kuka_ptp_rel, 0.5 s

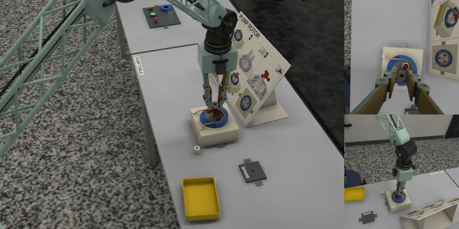R joints -33 55 78 0 47 126, 817 505 145, 0 0 -100, 100 -6 0, 28. Torso joints 207. Camera 437 -581 1140, 14 72 -68, 97 -22 -3

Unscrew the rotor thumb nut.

PTP_REL {A1 0.04, A2 0.00, A3 -0.02, A4 0.13, A5 0.05, A6 -44.62}
GRIP(1.2)
